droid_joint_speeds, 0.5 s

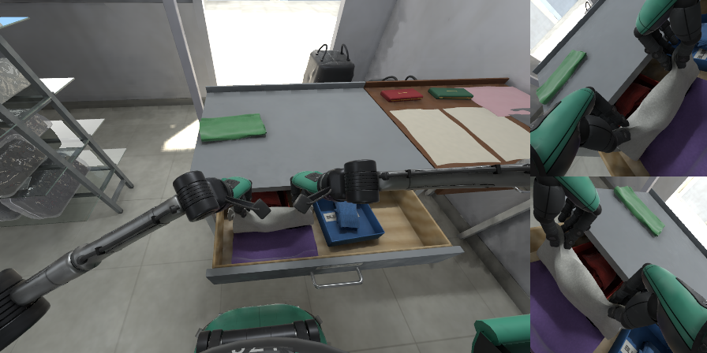R joints 105 63 -122 134 40 -49 70, 406 -125 823, -5 4 -100, 92 38 -3, 3, tips 15 34 125, 21 50 126, 3 53 125, -12 47 121, -28 49 109. L joints 39 37 -57 129 24 -81 49, 404 20 821, -4 -6 -100, -93 37 2, 3, tips 17 -33 126, 23 -50 125, 3 -51 126, -12 -47 122, -27 -49 109. Torso joints 223. Base. Head -5 42. Camera 147 -7 1267, 63 -6 -77, -9 -100 1

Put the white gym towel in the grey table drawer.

[-0.18, 0.00, -0.06, 0.03, -0.10, 0.01, 0.07, 1.00, 0.000, 0.000, 0.000, 0.000, 0.000, 0.000, 0.000, 0.000, 0.000, 0.000, 0.000, 0.000, 0.000, 0.000, 0.000, -0.17, 0.05, -0.07, 0.02, -0.02, 0.04, 0.06, 1.00, 0.000, 0.000, 0.000, 0.000, 0.000, 0.000, 0.000, 0.000, 0.000, 0.000, 0.000, 0.000, 0.000, 0.000, 0.000, 0.000, 0.000, 0.000, 0.000, 0.00, 0.00]
